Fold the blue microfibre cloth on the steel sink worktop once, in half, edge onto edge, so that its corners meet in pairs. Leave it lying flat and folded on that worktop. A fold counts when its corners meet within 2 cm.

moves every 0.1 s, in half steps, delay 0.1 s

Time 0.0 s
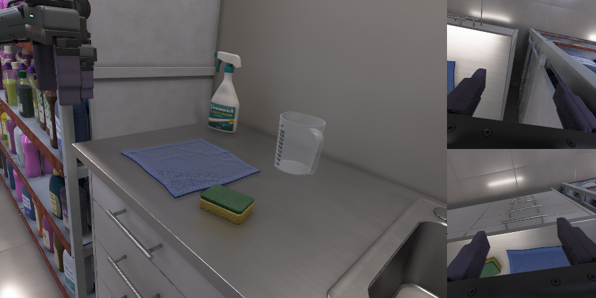C522 R437535372500600500431500573094e421424312 L408555457500600500431500573094e324528448

hold
B501496498
B504486493
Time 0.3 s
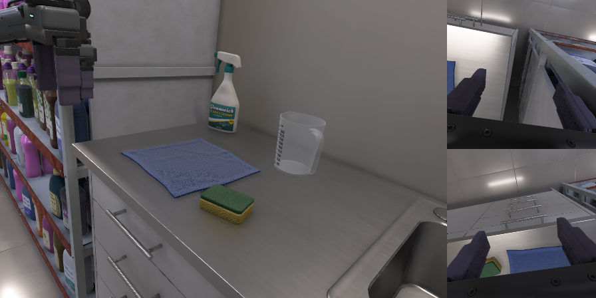C522 R437535372500600500431500573094e421424312 L408555457500600500431500573094e324528448

B508472486
B511460479
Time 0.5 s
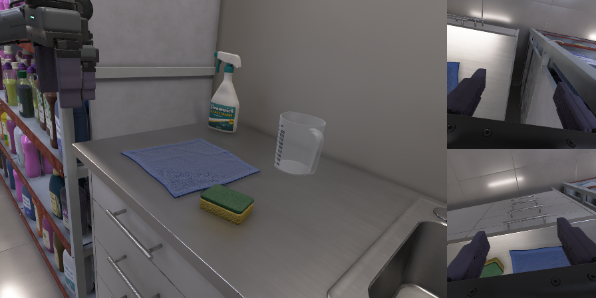C522 R439536368500600500432500574094e422424310 L412555454500600500432500574094e327528447

B514450474
B515445471
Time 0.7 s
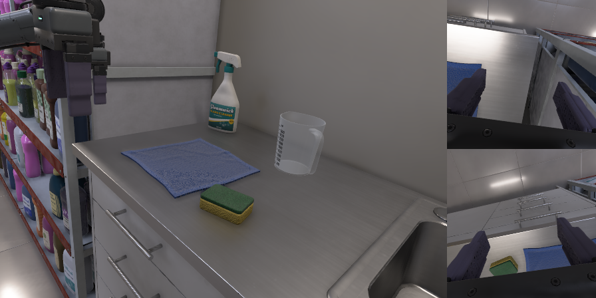C522 R448535358500600500435500576094e427424302 L424555445500600500435500576094e336528442

B516443470
B515445471
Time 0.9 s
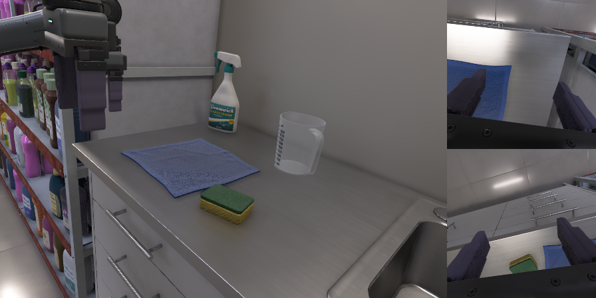C522 R458535345500600500439500579094e434424290 L438555433500600500439500579094e350528434

B513450475
B511459479
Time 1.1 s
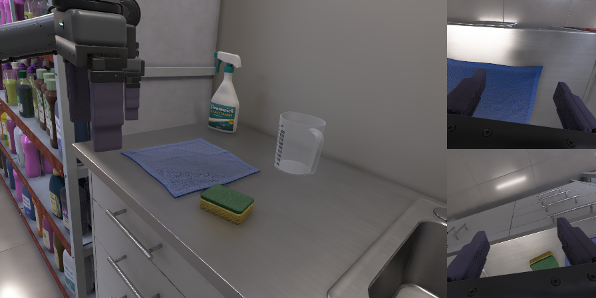C522 R467535331500600500442500582094e441424277 L451555420500600500442500581094e363528425

B508471485
B504487492
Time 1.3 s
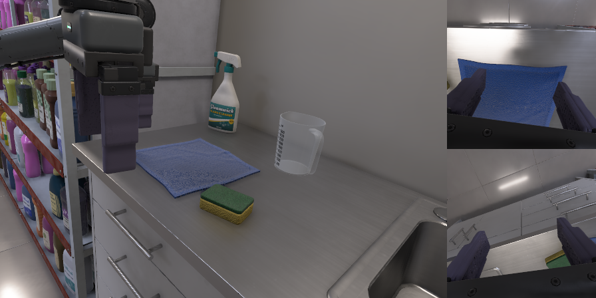C522 R473535321500600500445500583094e446424267 L460555411500600500445500583094e373528418

hold
hold
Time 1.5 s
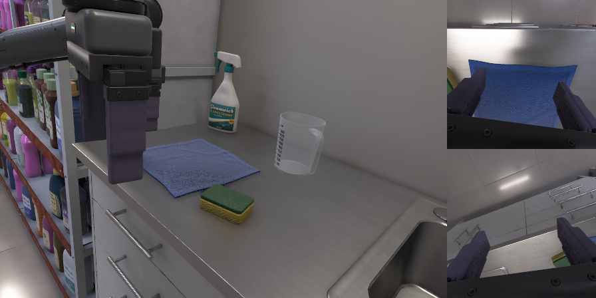C522 R475535319500600500445500584094e448424263 L462555408500600500445500584094e377528415

hold
hold
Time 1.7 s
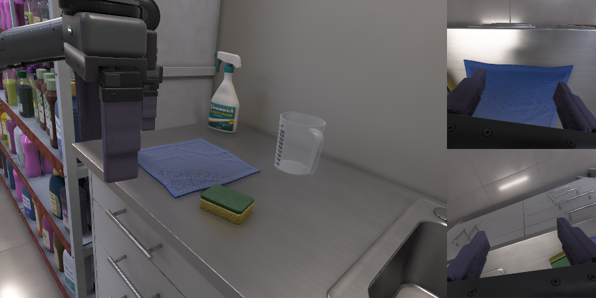C522 R474535320500600500445500584094e447424264 L461555410500600500445500584094e377528415

hold
hold
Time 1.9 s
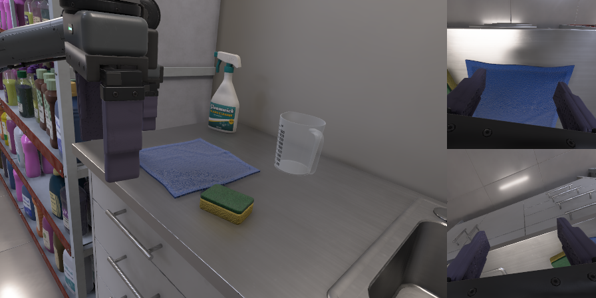C522 R474535320500600500445500584094e447424264 L461555409500600500445500584094e376528415

hold
hold
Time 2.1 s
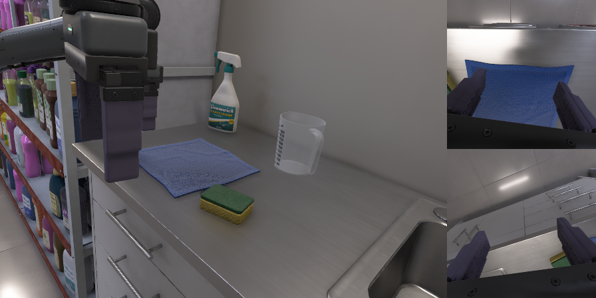C522 R474535320500600500445500584094e447424264 L461555409500600500445500584094e376528415

hold
R502500500
R504502502502498498500
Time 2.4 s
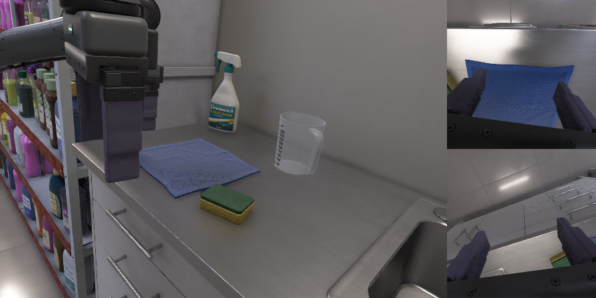C522 R474535320500600500445500584094e447424264 L461555409500600500445500584094e376528415

R508502505506496498500
R510504505508496497500
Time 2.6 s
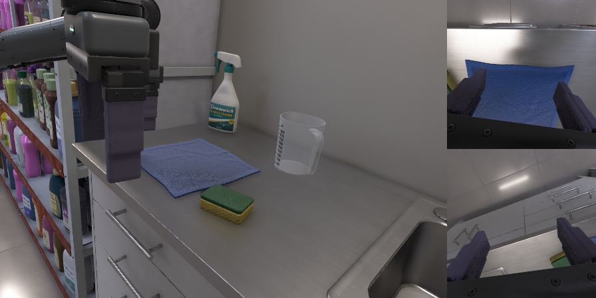C522 R474535320500600501445500583094e447424264 L461555409500600500445500584094e377528415

R514504507508494495500e497522478
R515506509510492495500e499530478
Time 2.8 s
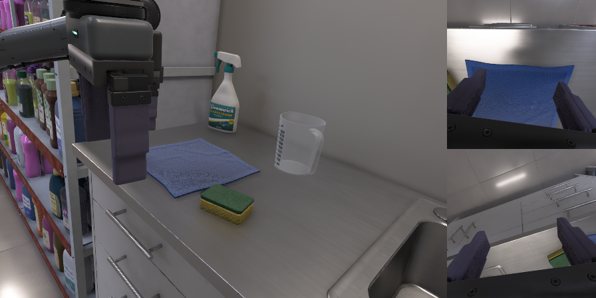C522 R476536320502600504443498582094e447425262 L461555409500600500445500584094e377528415

R519508509512492495500e498530476
R521508509513492493500e496534472
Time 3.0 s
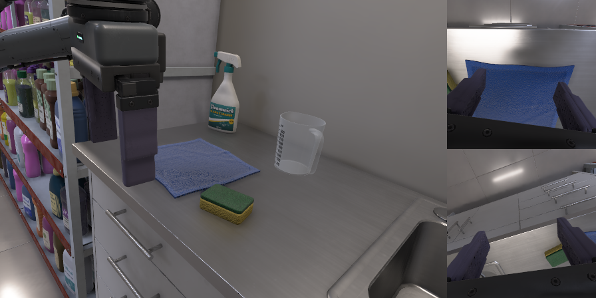C522 R477536322503600507441496581094e447428259 L461555409500600500445500584094e377528415

R523508512515490491500e494542468
R527508514515488489500e492546465
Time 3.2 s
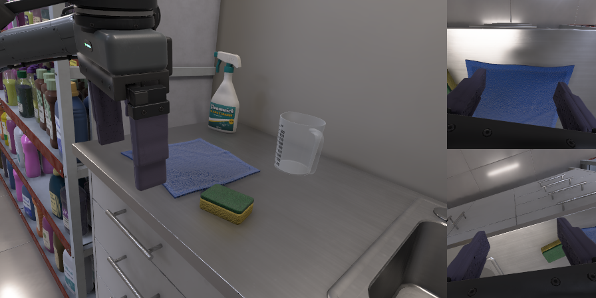C522 R480537323505599512438494578094e446432256 L461555409500600500445500584094e377528415

R529510514515488487500e490550463
R531512514517488485500e488558463
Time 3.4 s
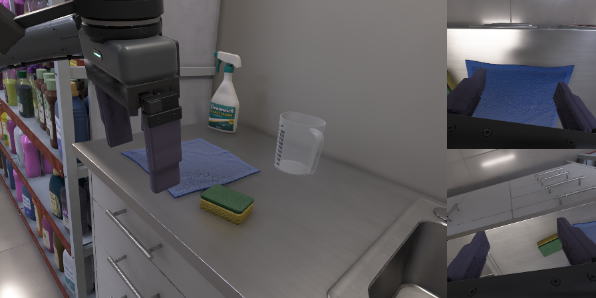C522 R483538324509598518434492575094e446437252 L461555409500600500445500584094e376528415

R533514516517490483500e488562465
R533514516515490483500e486570465
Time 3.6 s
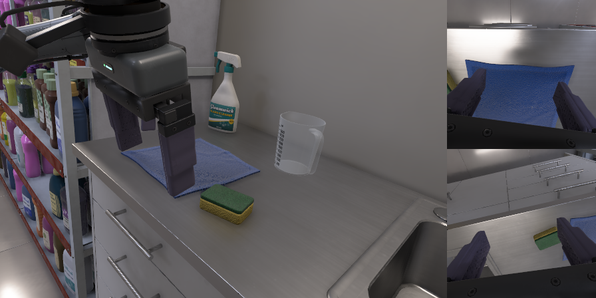C522 R486539326513596525431491571094e444443248 L461555409500600500445500584094e377528415

R533516516515488481500e484576469
R535518518515488479500e484580475
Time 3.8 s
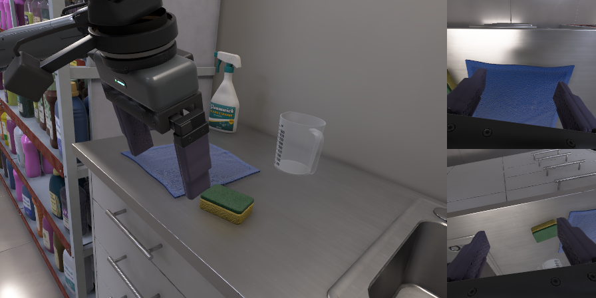C522 R490541327518593531427491568094e443451245 L461555409500600500445500584094e376528415

R533520518513490479500e483586481
R533522520511490479500e479592481
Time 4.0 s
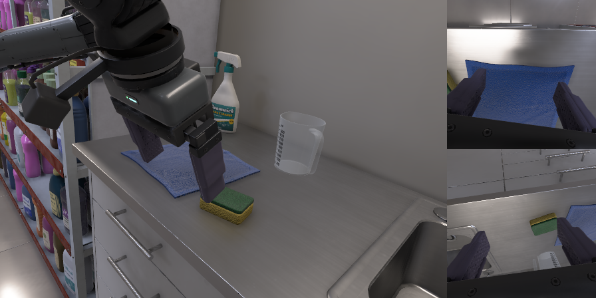C522 R494543329524590538423493564094e441459242 L461555409500600500445500584094e377528415

R533524522511490479500e479598491
R529528522509492479500e478596499
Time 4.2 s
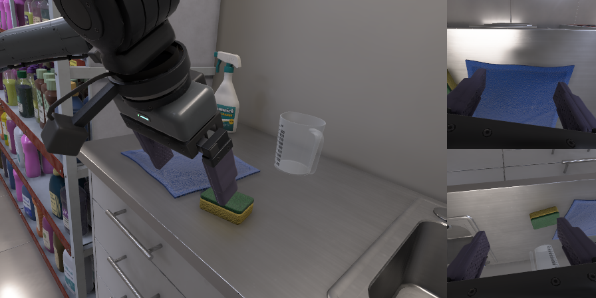C522 R497545331529586543421497561094e439469240 L461555409500600500445500584094e377528415

R528530526508494476500e476598504
R524532530505494478500e475602514
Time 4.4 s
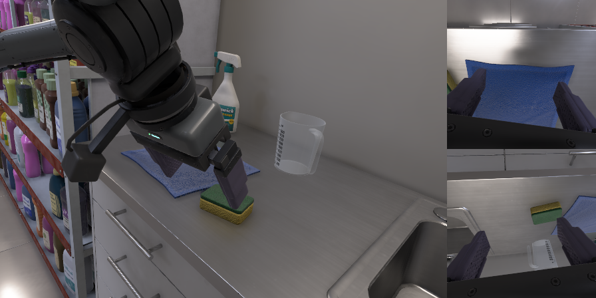C522 R500548334534581547418501558094e437480239 L461555409500600500445500584094e377528415

R520534533503492478500e474602524
R515536539501492480500e472602532
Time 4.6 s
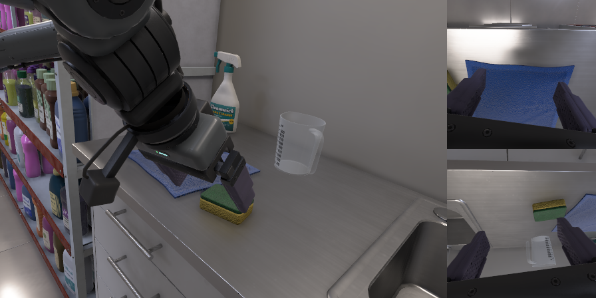C522 R503552337540577549417506556094e434491241 L461555409500600500445500584094e377528415

R509540545499494482500e471600540
R503540552497494484500e471598548
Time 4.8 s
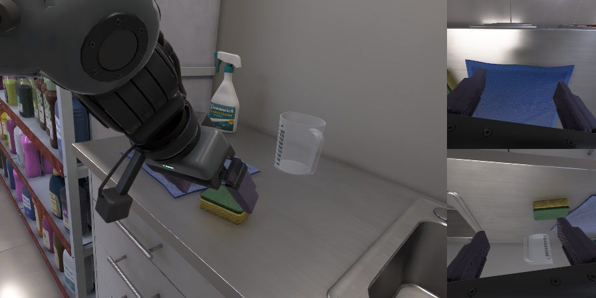C522 R505556341544574551416512553094e431502244 L461555409500600500445500584094e377528415

R498540558497492484500e470594558
R494538564495490486500e470588566
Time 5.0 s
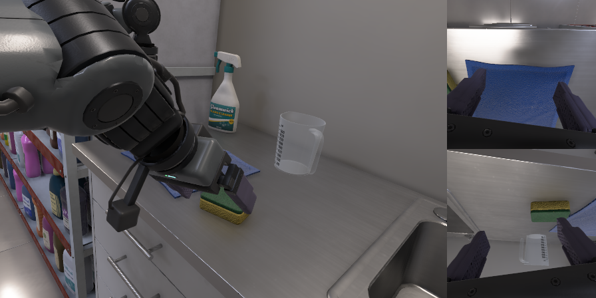C522 R505560347547572552416518551094e428513250 L461555409500600500445500584094e377528415

R489538569491490487500e471582574
R496534562483490485500e473574580
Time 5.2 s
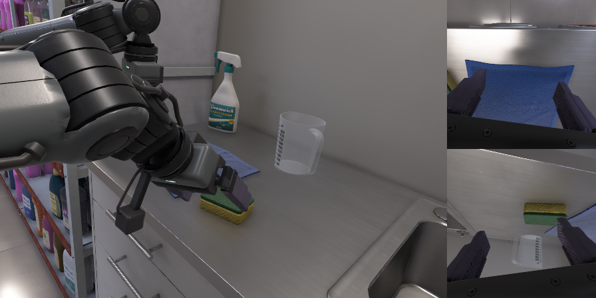C522 R505565354549570552415524548094e425523257 L461555409500600500445500584094e377528415

R510532537467490480500e479558577
R517528509453488481500e487542569
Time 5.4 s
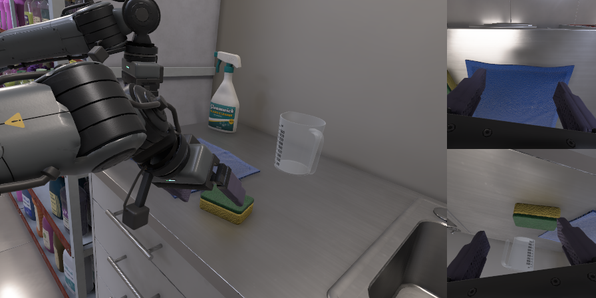C522 R504569361551570550415531543094e422531266 L461555409500600500445500584094e377528415

R516524493447486484500e492532564
R509522491445484490500e492528562
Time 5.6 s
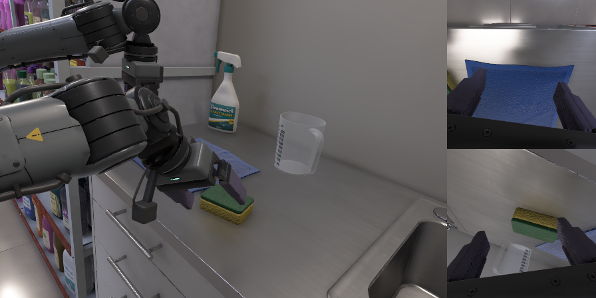C522 R506572362554574540416544532094e421536274 L461555409500600500445500584094e377528415

R498520494446484496500e494526564
R496516496450484503500e496520562
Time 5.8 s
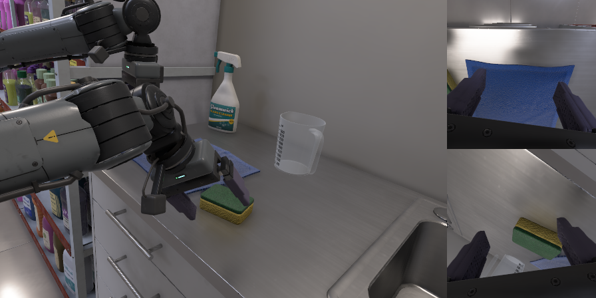C522 R507574361555579527417552517094e420539281 L461555409500600500445500584094e377528415

R494514496453482507500e500516560
R490512495457482513500e502512556
